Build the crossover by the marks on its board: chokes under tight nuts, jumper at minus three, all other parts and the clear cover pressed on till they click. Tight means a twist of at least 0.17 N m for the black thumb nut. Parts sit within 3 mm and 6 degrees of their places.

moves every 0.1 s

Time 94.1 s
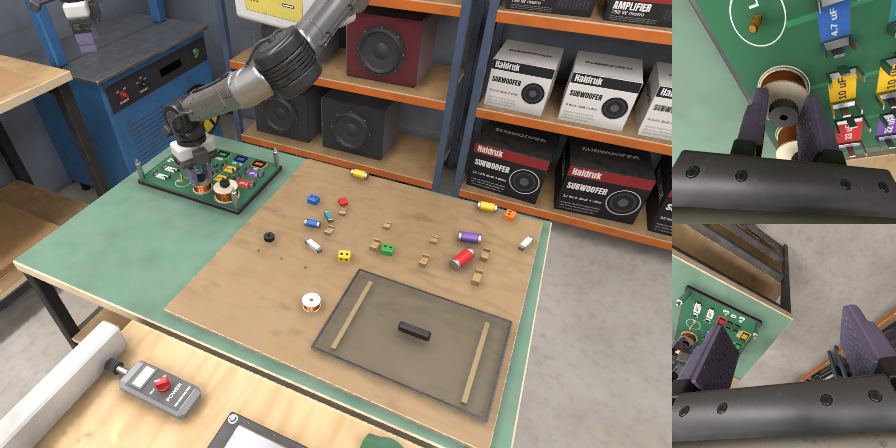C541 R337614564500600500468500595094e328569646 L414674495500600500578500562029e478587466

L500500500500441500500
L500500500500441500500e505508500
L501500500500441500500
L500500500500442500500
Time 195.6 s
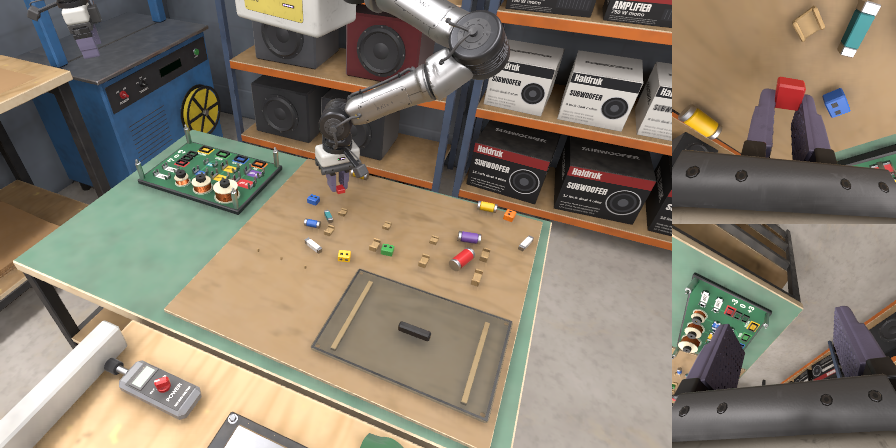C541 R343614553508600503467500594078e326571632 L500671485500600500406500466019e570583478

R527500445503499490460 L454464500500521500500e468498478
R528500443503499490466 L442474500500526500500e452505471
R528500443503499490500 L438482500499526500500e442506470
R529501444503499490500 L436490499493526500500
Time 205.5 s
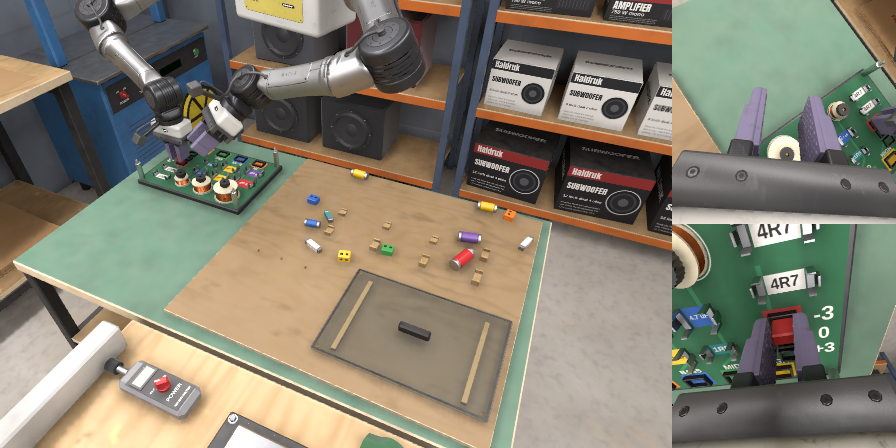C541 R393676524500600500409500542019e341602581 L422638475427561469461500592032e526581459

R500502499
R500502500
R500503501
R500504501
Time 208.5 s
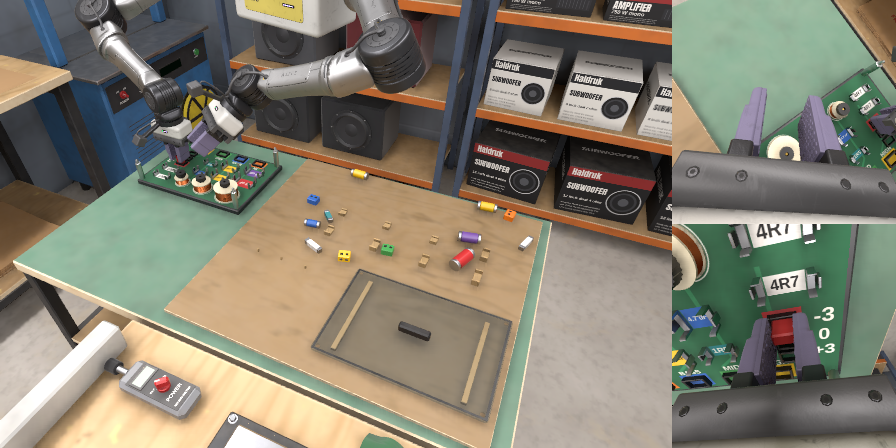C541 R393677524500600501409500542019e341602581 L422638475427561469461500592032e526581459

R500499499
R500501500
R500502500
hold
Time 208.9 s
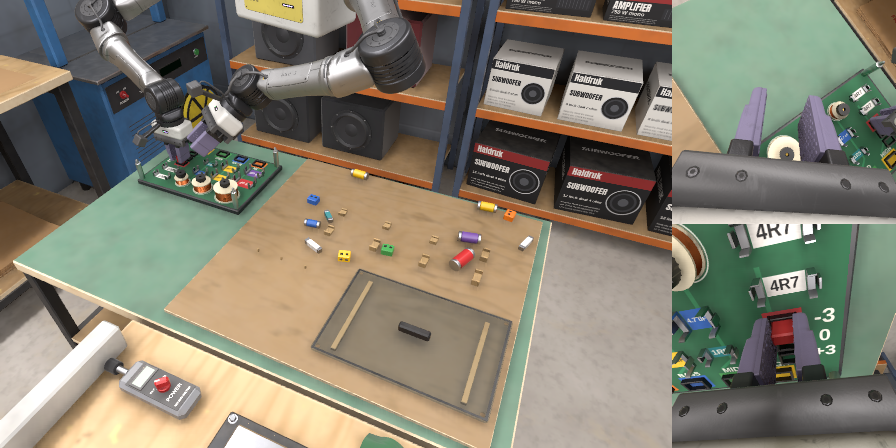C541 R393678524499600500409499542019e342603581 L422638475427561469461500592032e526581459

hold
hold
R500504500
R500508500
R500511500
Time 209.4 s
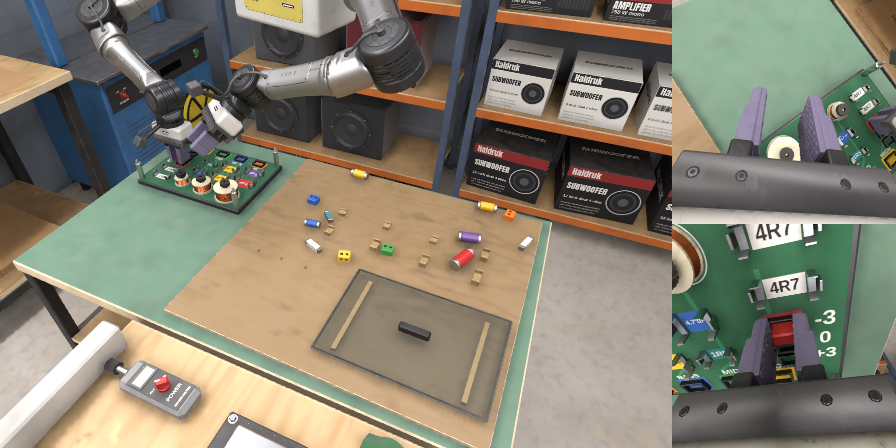C541 R393678524500600500409500542019e342603581 L422638475427561469461500592032e526581459

R500514500
hold
hold
R500507501
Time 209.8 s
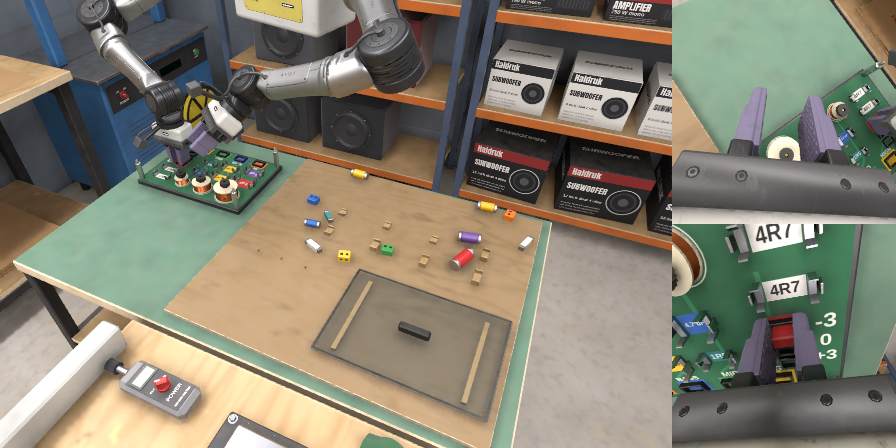C541 R393679524500600500409500542019e342603581 L422638475427561469461500592032e526581459

R500502501
R500498501
R500496500
R500496500
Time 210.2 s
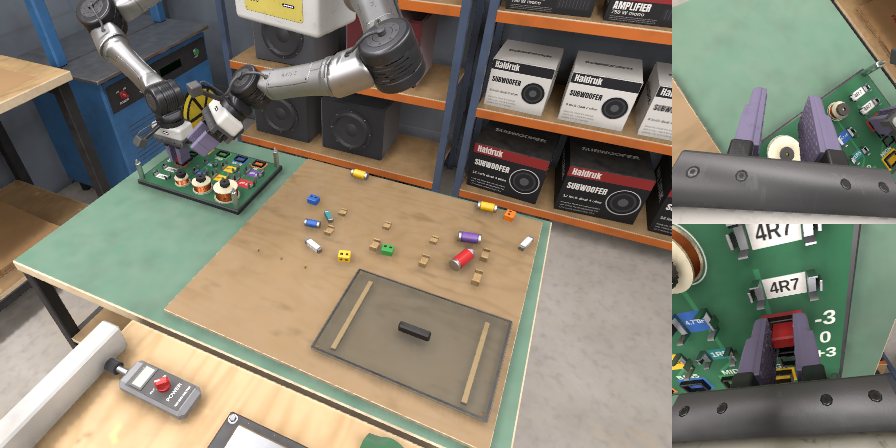C541 R393678524499600500409500542019e342603581 L422638475427561469461500592032e526581459

hold
hold
hold
L500491499500500500503
L500480499500499500500
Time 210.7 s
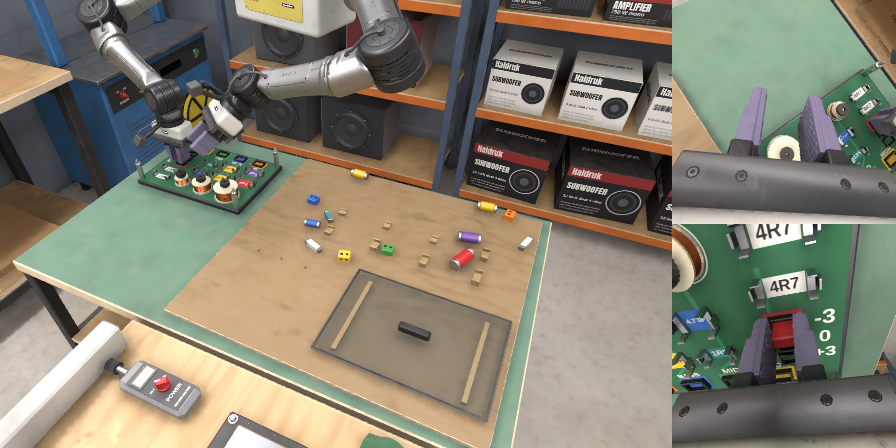C541 R393678524499600500409499542019e342603581 L422638475427561469461500592032e526580459

L501472496500492500500e497483498
L502471493500483500500
L503473490500474500500
L504477488500466500500e472496497
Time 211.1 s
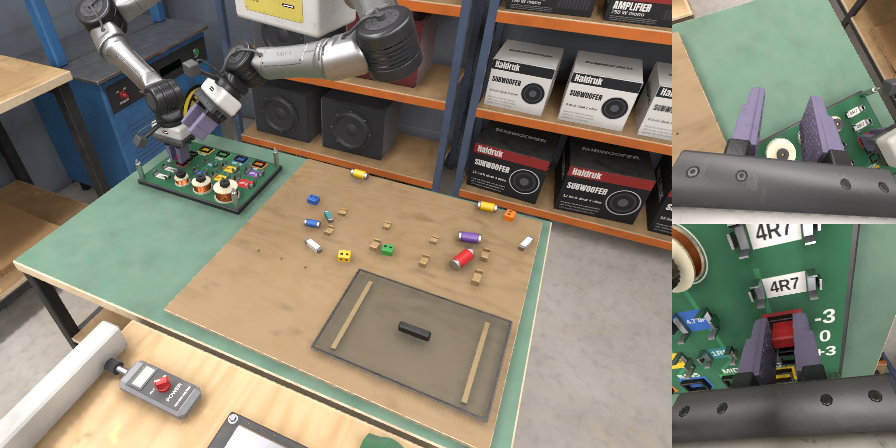C541 R393678524499600500409499542019e342603581 L423625472435562455442499582035e523575458

L506480486500463500500e467498498
L507482484500461500500e464497499
L509485481500461500500
R500498500 L509488481501462499500
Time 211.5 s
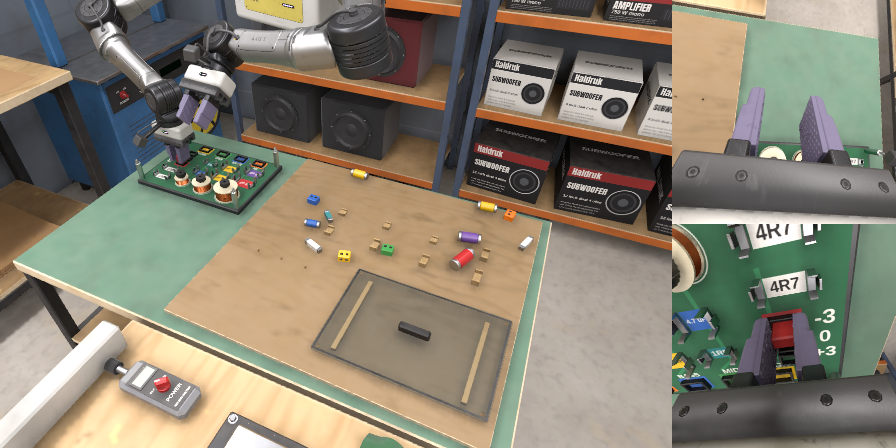C541 R393678524499600500409500542019e342603581 L426619467462562431412499547035e510574457

R500489500 L509494484511469496500
R500478499 L507500489523476495500
R502466494500502500500 L506502493531481496500e503501500
R504457489500507500500 L504503495534483498500e505502500
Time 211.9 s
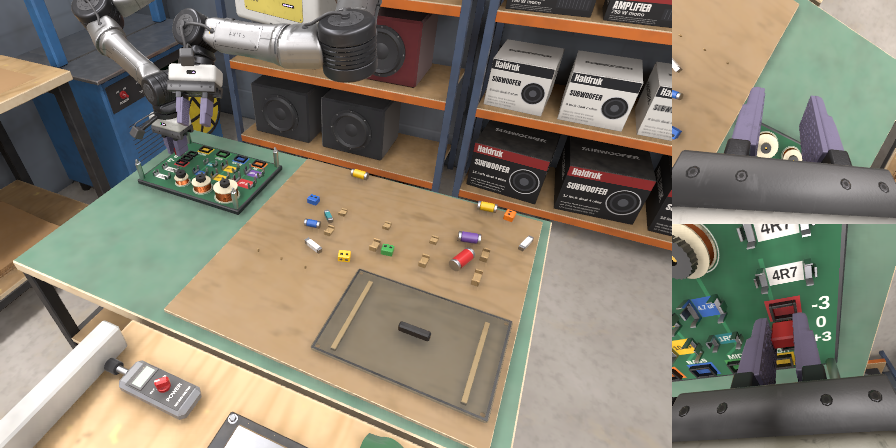C541 R393670523499600500410499543019e340599580 L429617461497581441400499505035e506576457

R508452479500519499500 L503502496534485500500e508505500
R510452470500531499500 L503502497535485502500e511508500
R514456461501538500500 L503502498535485504500
R515460457501539499500 L502501498534485506500
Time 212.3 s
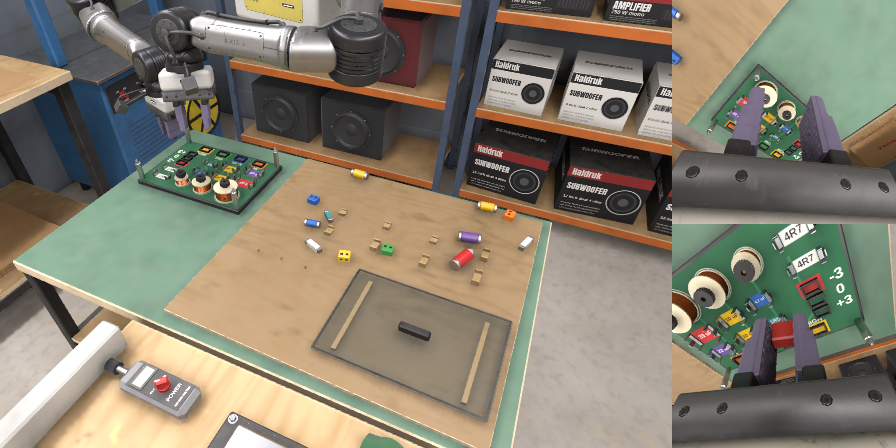C541 R397650512500600500432500573019e343592572 L430618460502599487402500483035e510578458

R516467460505535492500 L501500498533485508500
R516474465508530483500 L500500498533485510500
R516479469509526475500 L499499497533485512500
R516481470508523471500 L499498496532485513500
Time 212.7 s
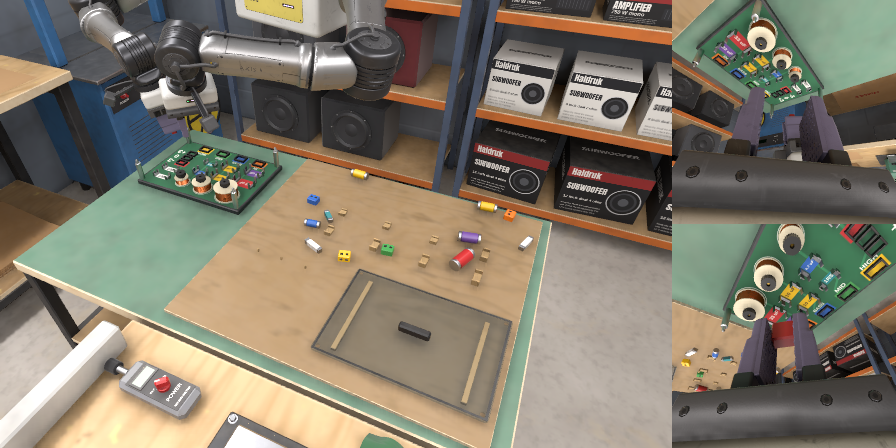C541 R404639497522597507471500596019e350592563 L430617459486594533408500462035e516585459

R516481471505522469500 L499497496531485515500
R516480470503522468500 L498497496530485516500
R515480469500522468500 L498496495530485518500
R514479468498522468500 L498496493529485520500e520525510
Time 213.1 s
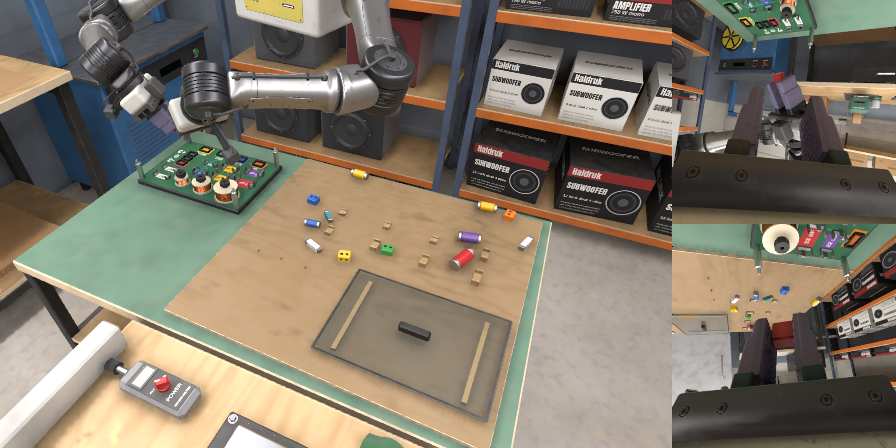C541 R410630484563578499502499600019e354600562 L430615457457566562418500443035e524595461

R513478468495522468500 L498495492527485522500e521526512
R513478467493522469500 L498495492525485523500
R513478467490523469500 L498495493523486522500
R511478467488523471500 L499495493519488520500
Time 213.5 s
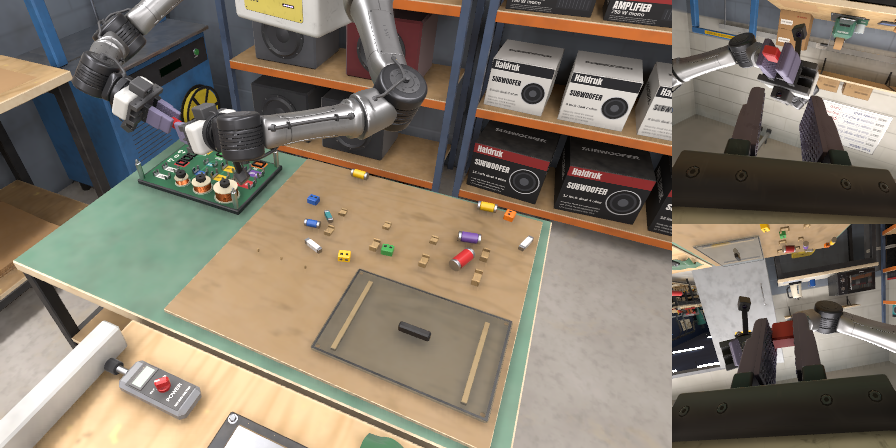C541 R415622473584547475529499596019e359612564 L429614454431529567430500428035e531606467

R509480470487521474500 L500496494514491516500
R507482473487518478500 L499497495510493512500
R505486480489514483500 L499499498506496507500
R504490486491511488500 L500500500
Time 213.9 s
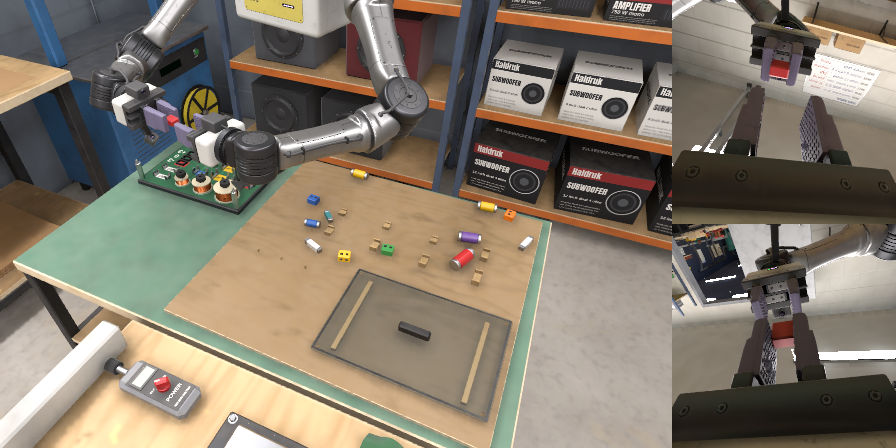C541 R419614460583507445555499583019e368624565 L429612451420500560440500420035e532614471

R502494492
R501498497498502498500
hold
hold
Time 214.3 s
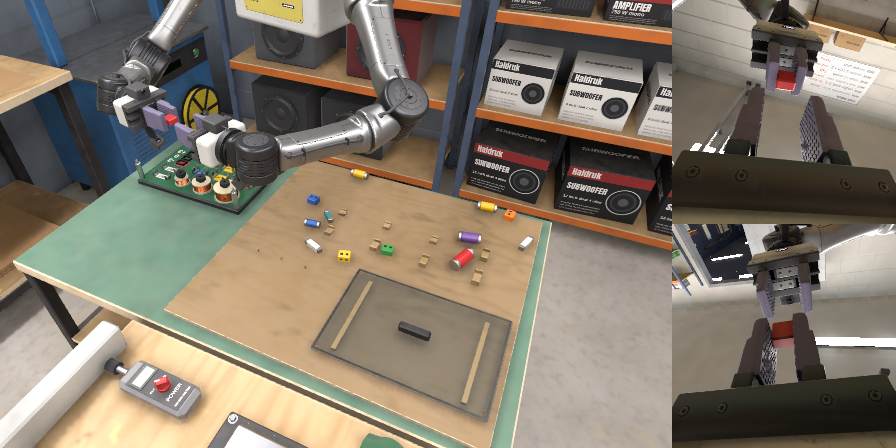C541 R419612458580500440560499580019e371626565 L429612451420500560440500420035e533614471

hold
hold
hold
L496499502
L492498505
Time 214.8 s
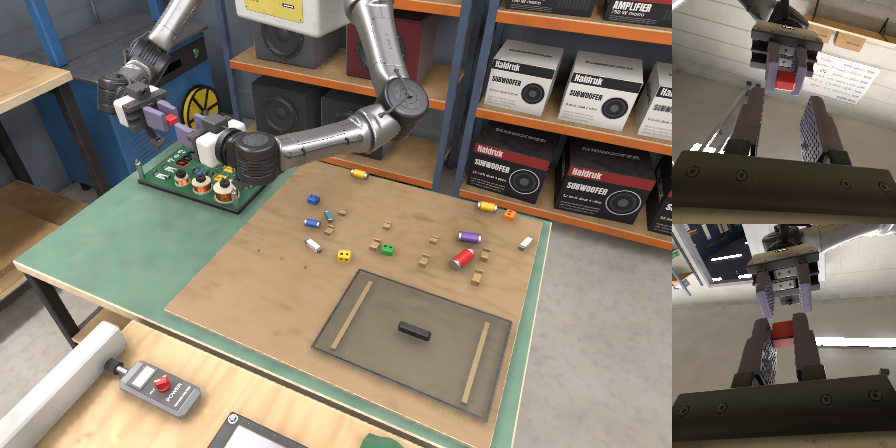C541 R420612458580500440560499580019e371626565 L428612452420500560440500420035e532614471

L487498509
L484499512
L484500512
L487500510
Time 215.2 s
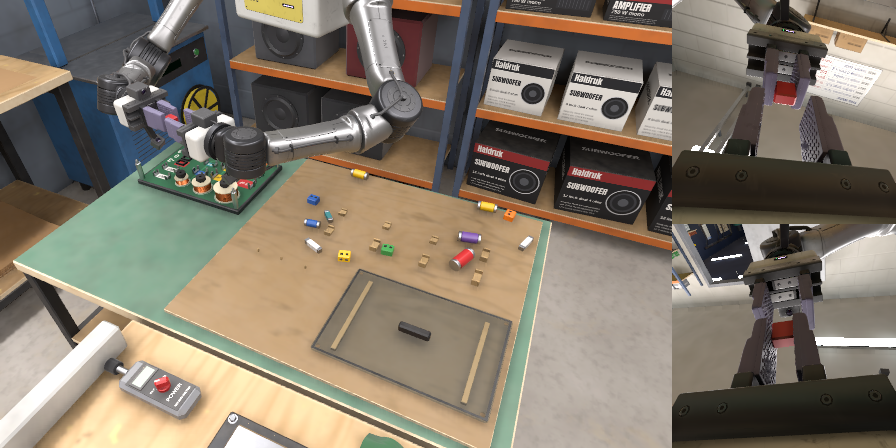C541 R419612458580500440560499580019e371626565 L423611456420500560440500420035e529615471

L491500507
L493500505
hold
hold
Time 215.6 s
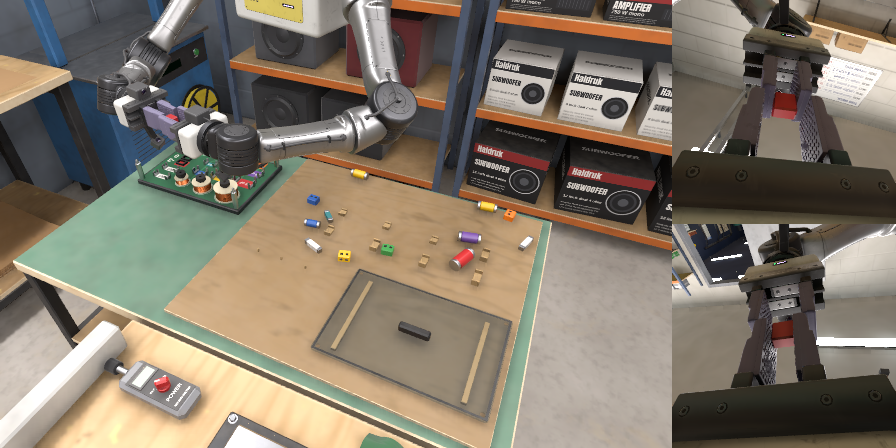C541 R419612458580500440560499580019e371626565 L419611458420500560440500420035e527616471

hold
L501500500500500500465
hold
L500500500
hold
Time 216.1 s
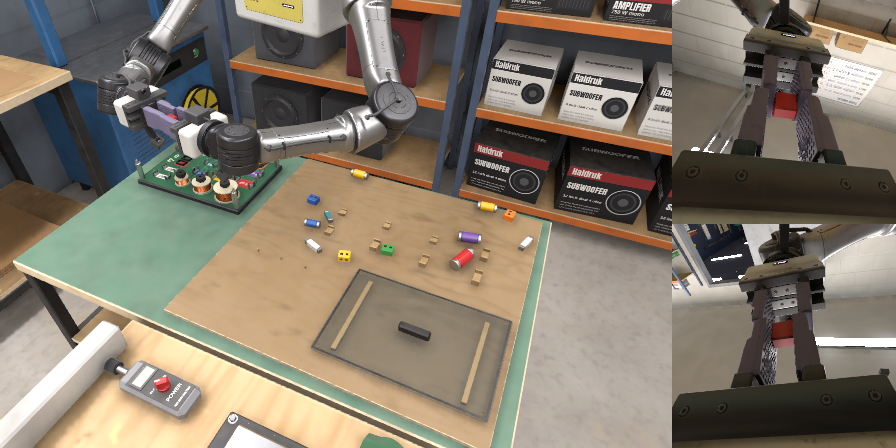C541 R419612458580500440560499580019e371626565 L420611458420500560440500420024e527616471

hold
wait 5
R500500500500500500513
hold
hold
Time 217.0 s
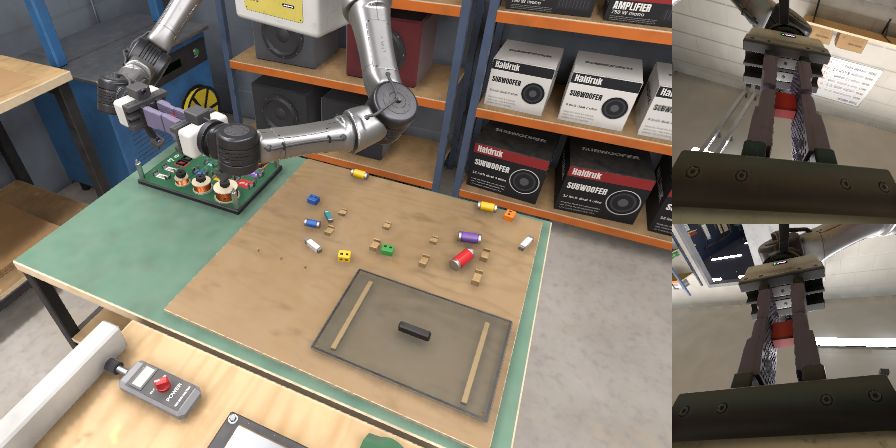C541 R419612458580500440560499580019e371626565 L420611458420500560440500420019e527616471

hold
hold
hold
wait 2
R493499506
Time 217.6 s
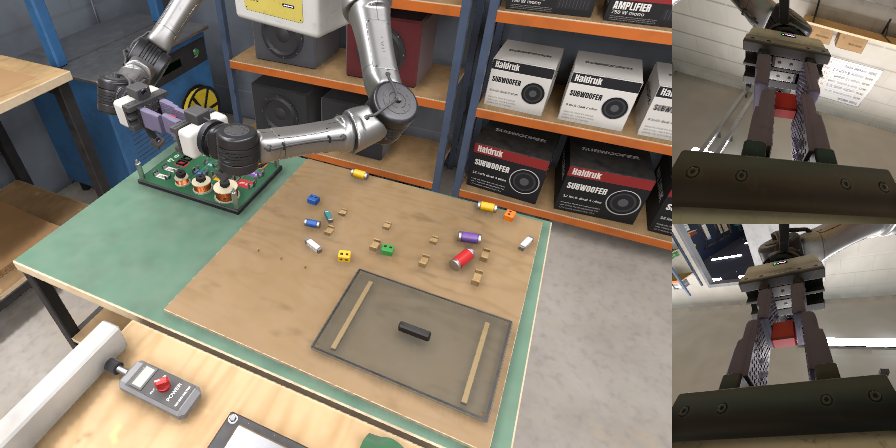C541 R419612458580500440560499580032e371626565 L420611458420500560440500420019e527616471

R485499513 L501500499
R474500522501500502500 L507500494
R469501529504500505500 L514501491499501499500
R464501538508500511500 L516507498497503496500
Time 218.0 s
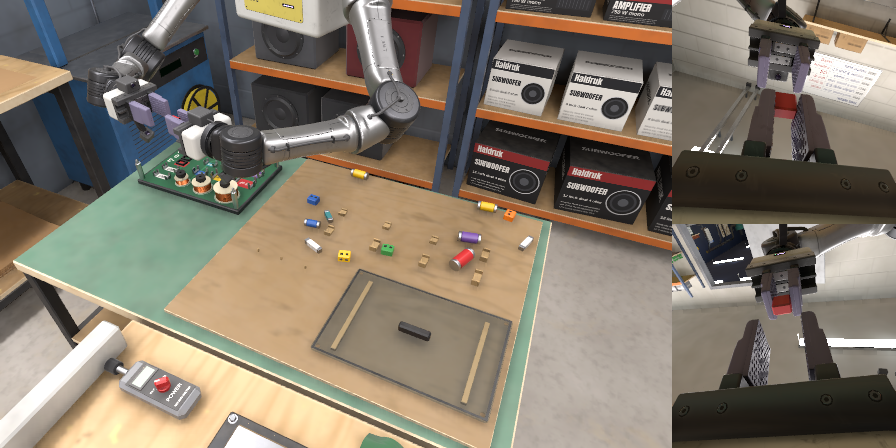C541 R410612466580504440560499580032e363626573 L423611456420500560440500420019e529615471

R463501546512500516500 L511514513494507493500
R461501551514500518500 L498521532488513487500
R462500552514499519500 L486524545481519481500
R462500551514499519500 L480524549477521480500
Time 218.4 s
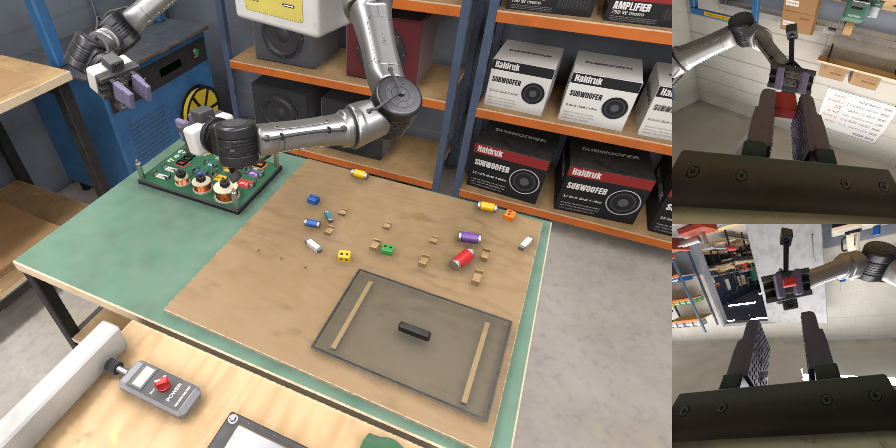C541 R395613486575533443560500580032e343614590 L423619467434524571427500432019e527611469

R462500552514499519500 L480524548475522481500
R463501553515499518500 L480524547473522483500
R463500553515500518500 L479523546472522485500
R463499553515500519500 L478522545471521487500
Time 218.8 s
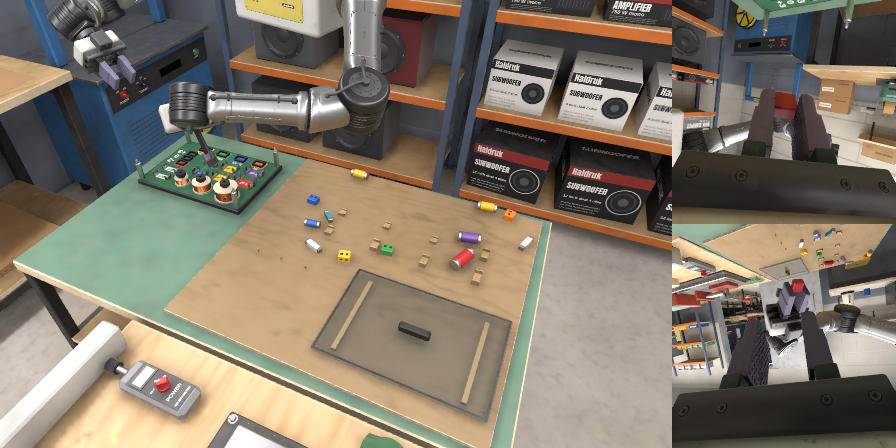C541 R379613507563562453560500580032e332600607 L414629486467563570410500457019e510605464

R462499554515499519500e486465538 L479522545471521489500
R462499554515499519500 L479522544470521492500
R461498554515499519500 L478522542469522495500
R462498554515500519500 L477525541469522497500
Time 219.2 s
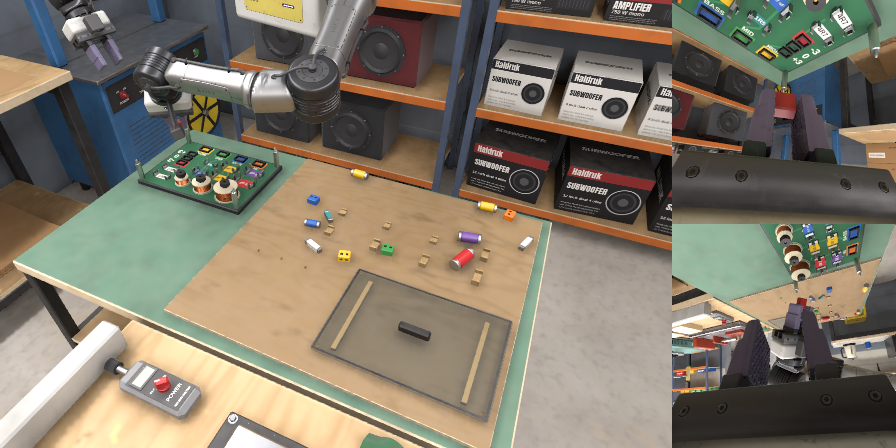C541 R363612529543584468560500580032e327587623 L405638504494591542401500487019e487599466

R462499554515500519500 L478529538470521499500e442489520
R461500554515499519500 L479535536472522502500
R462502553514499518500 L481539532477522503500
R465505549513500517500 L485544526487521503500
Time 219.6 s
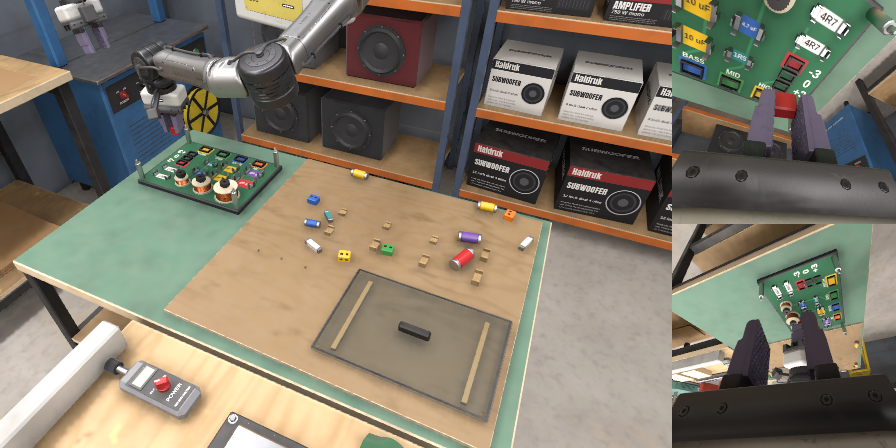C541 R349612548522596483560500580032e327579637 L397650517501600508401500514019e465597475

R470509542512500515500 L490544518495519501500
R479513529510500512500 L496538509499515500500
R487515517507499508500 L498528504500511500500
R494510508504500505500 L499515501501506501500
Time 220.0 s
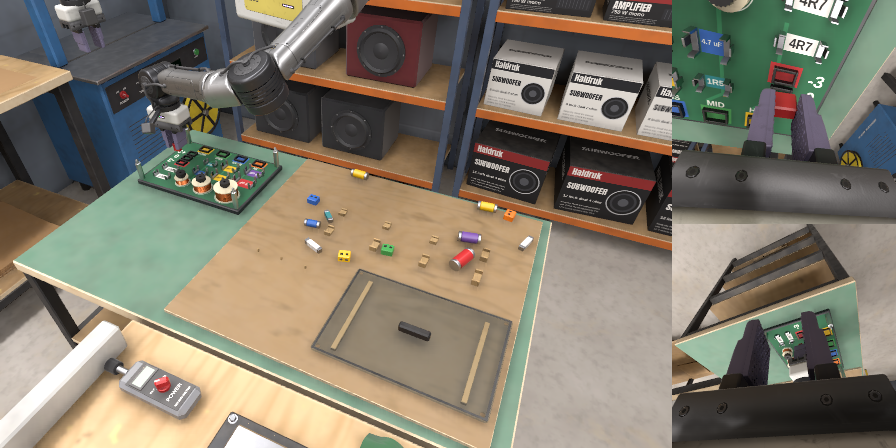C541 R338617563502600499560500580032e329578645 L393668524501600499408501540019e460604482

R498504503
L500500499
Le499496499
hold
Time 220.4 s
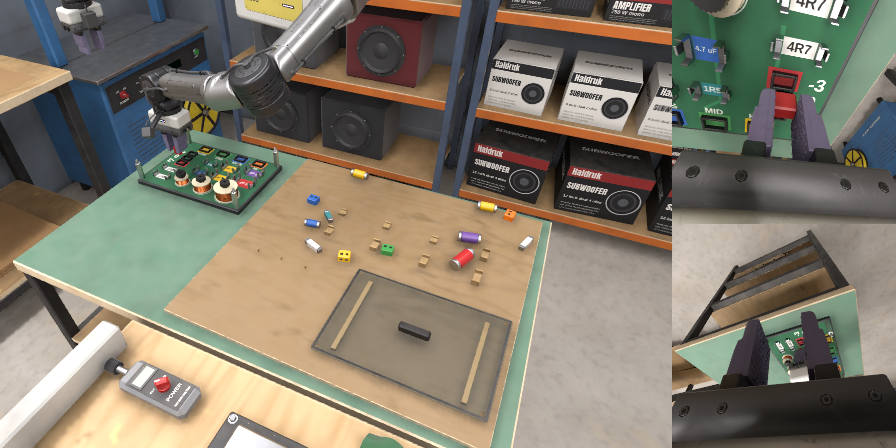C541 R337618564500600500560500580032e329578645 L393669524500600500409500541019e461605482

hold
hold
hold
L500503501
L500507501500501499500
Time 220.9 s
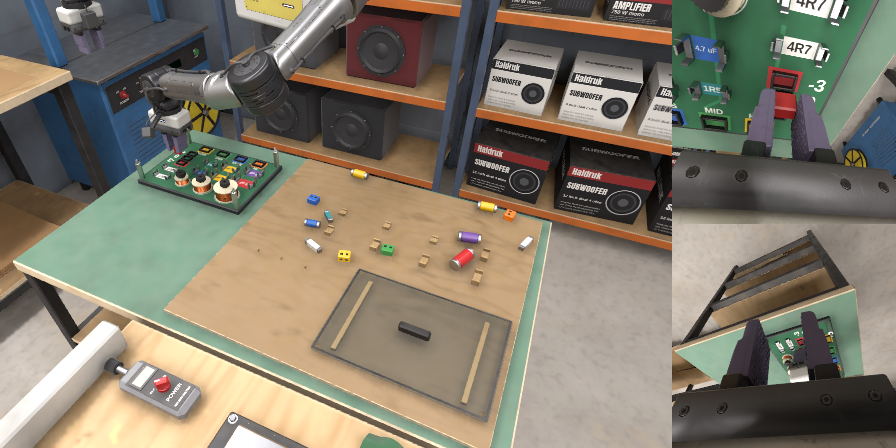C541 R337618564500600500560500580032e329578645 L393670524500600500409500541019e460604482

L501511501
L500513500
L500512500
L500509500
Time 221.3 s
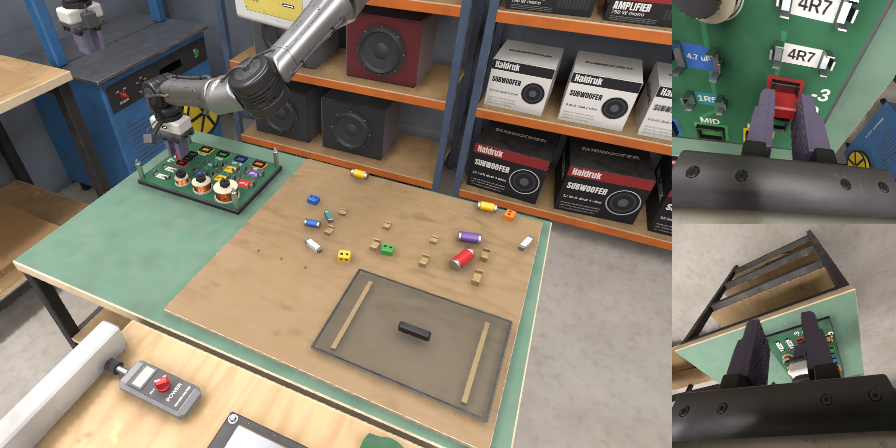C541 R337618564500600500560500580032e329578645 L393674524501600500409501542019e460607483

L500508500
L500507500
hold
L500501500
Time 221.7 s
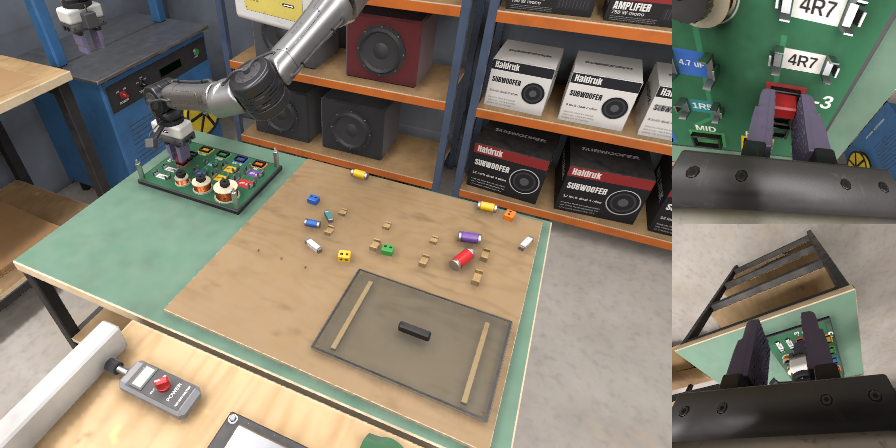C541 R337618564500600500560500580032e329578645 L393677524501600500409501542019e460609484

hold
hold
L500504500
L500508500
L500511500
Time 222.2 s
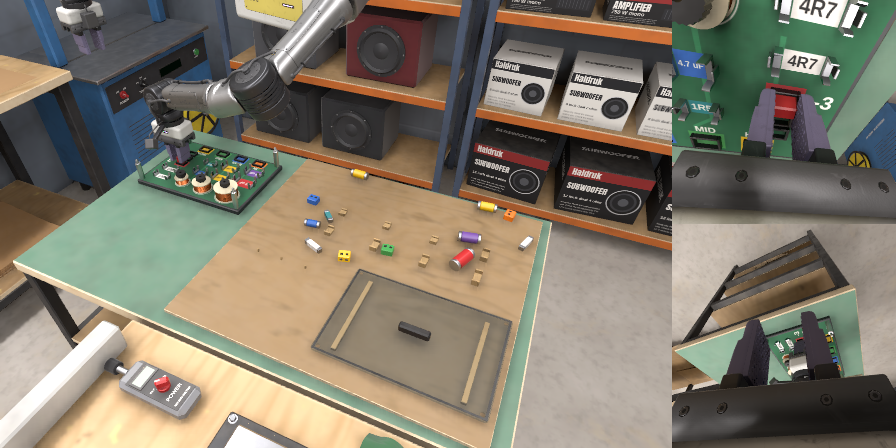C541 R337618564500600500560500580032e329578645 L393678524501600500409501542019e460609484

L500515500
hold
hold
L500507500
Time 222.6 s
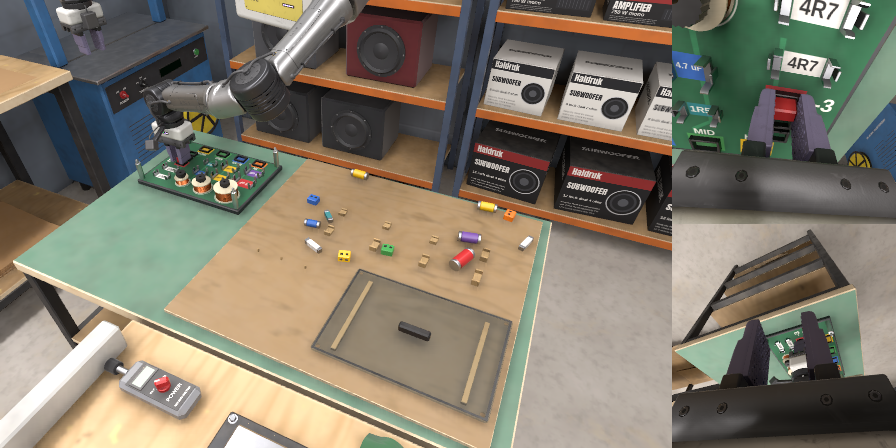C541 R337618564500600500560500580032e329578645 L393678524501600500409501542019e460609485

L500502500
L500499500
L500497500
L500496500
hold
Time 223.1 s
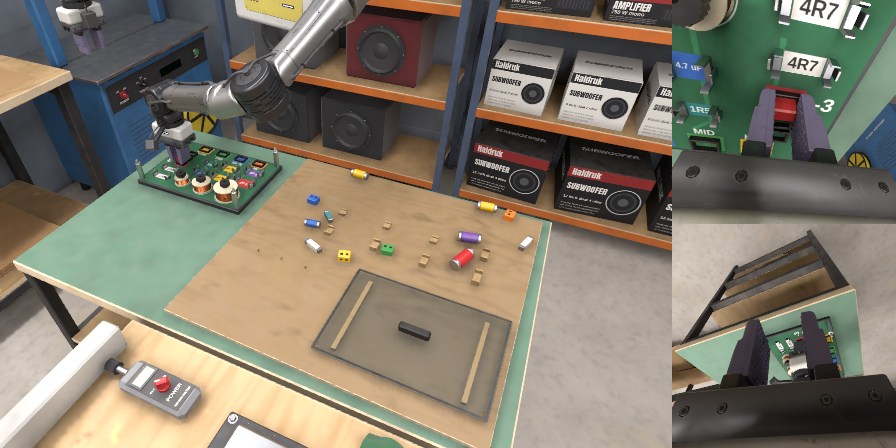C541 R337618564500600500560500580032e329578645 L393678524500600500409500542019e461610484

hold
L500496500500500500510
L500496500500500500507
hold
hold
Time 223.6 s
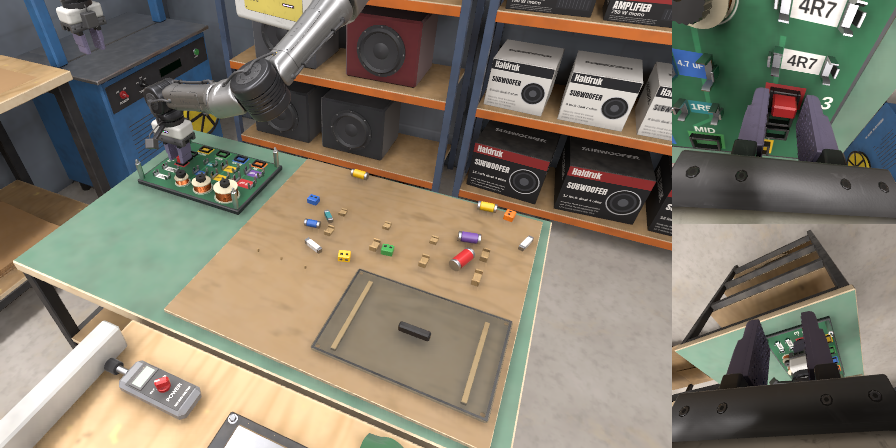C541 R337618564500600500560500580032e329578645 L393677524500600500409500542029e461609484

hold
hold
hold
hold
L501490500
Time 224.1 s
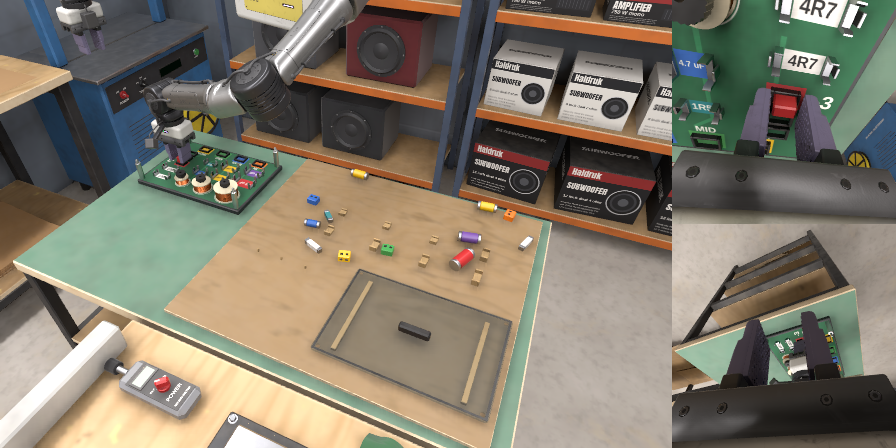C541 R337618564500600500560500580032e329578645 L393677524500600500409500542026e461609484

L503482499500502500500e500487492
L512482493500511500500
L523489487500521500516
L532494482500530500500
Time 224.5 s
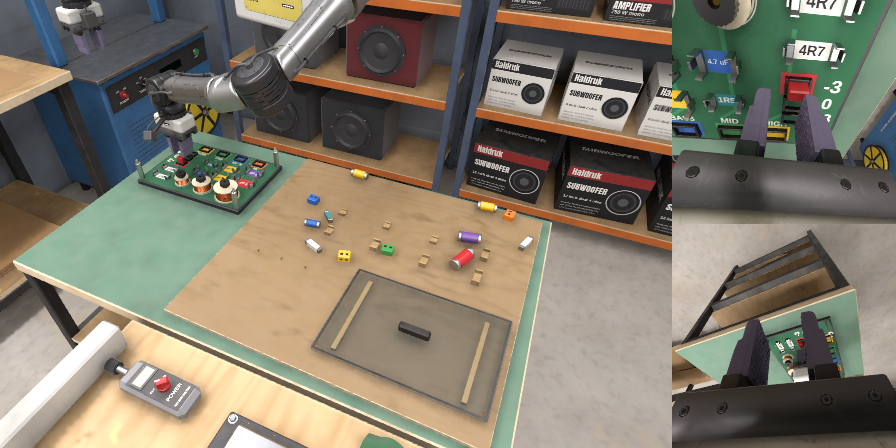C541 R337618564500600500560500580032e329578645 L398671522500600500416500555026e464604479

L536496481500535500500
L537498480500537500500e528483477
L537499480500538500500
L537499480500538499500
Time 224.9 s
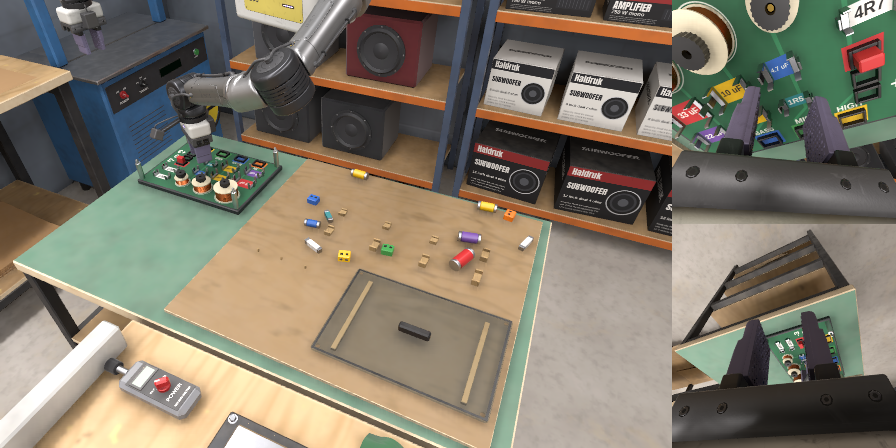C541 R337618564500600500560500580032e329578645 L411670515500600500448500586042e476597469

L537499481500538499500
L537500481500538500500
L537501480500538500500e531481485
L537500480500538500500e530479487
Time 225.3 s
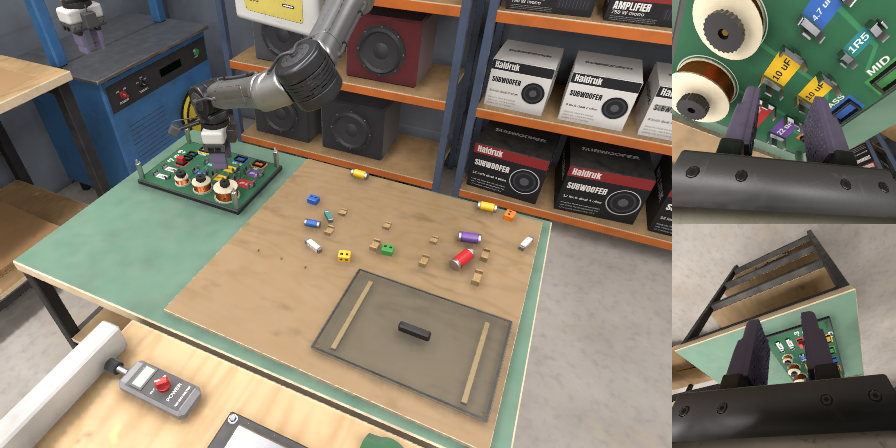C541 R337618564500600500560500580032e329578645 L428670506500600500507500600042e489591463

L537500480500538500500
L537500481500538499500
L538500481499538499500
L537500480499538500500
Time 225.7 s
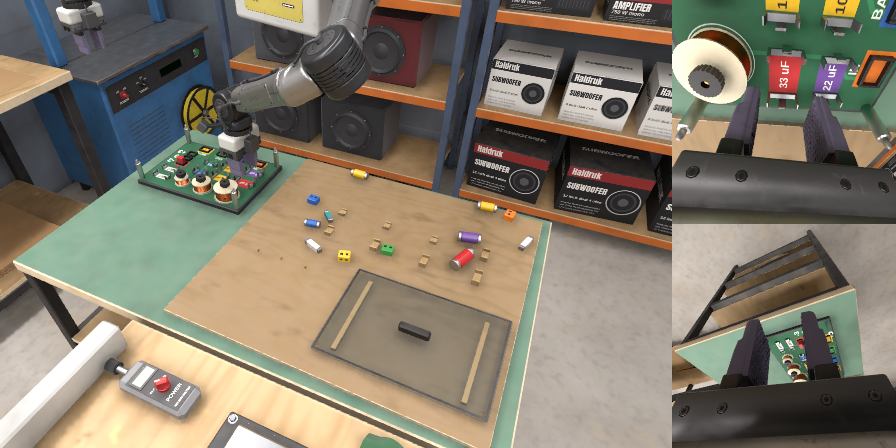C541 R337618564500600500560500580032e329578645 L444670499500600500558501582042e503583459

L537500480500538500500
L537500481500538499500e546497498
L537500481500538499500e551505502
R500500500 L538502481500538500500e553505505
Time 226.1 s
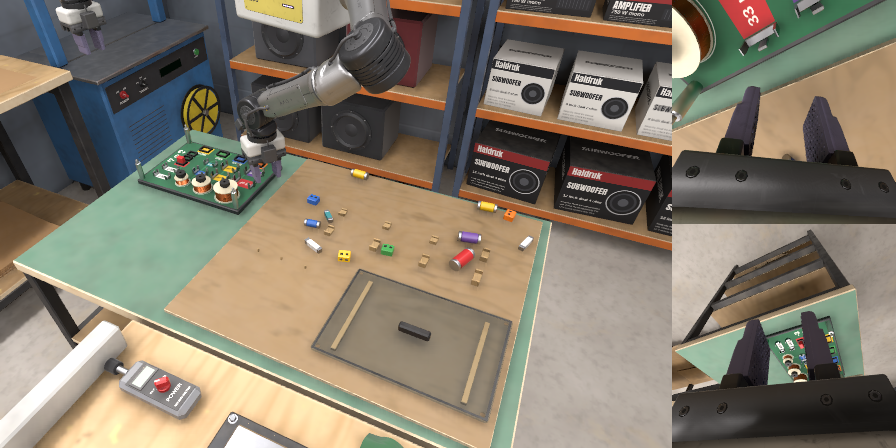C541 R337618564500600500560500580032e329578645 L457670492500600500589500546042e521581458

L537502480500538500500e546497506
L537504480500538500500e546497508
L536504480500537500500e544500511
L534507483500535500500e540502512
